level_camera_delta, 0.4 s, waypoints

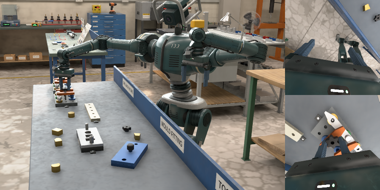R -465 569 2122, 0 100 0, -97 0 26, 38. L 241 381 1575, 0 100 0, -71 0 70, 110. Base. Camera 666, 0 27 96, 100 -2 0

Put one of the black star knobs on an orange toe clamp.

R500500499499500501513 L500500500 B500500500
